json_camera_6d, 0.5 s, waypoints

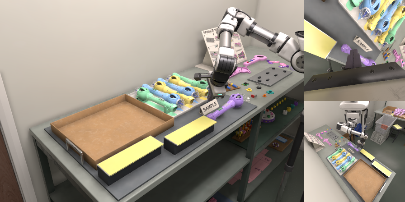R 259 -15 1164, -6 55 83, -12 -83 54, 0. Base. Camera 663, 0 -89 -46
{"arm": {"position": [0.259, -0.015, 1.164], "rotation": [-0.991, 0.066, -0.115, -0.118, -0.834, 0.540], "gripper": 0.000}, "base": [0.000, 0.000, 0.000]}

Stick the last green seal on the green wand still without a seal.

{"arm": {"position": [0.244, -0.074, 1.283], "rotation": [-0.769, -0.292, 0.568, 0.618, -0.566, 0.545], "gripper": 0.000}, "base": [0.000, 0.000, 0.000]}
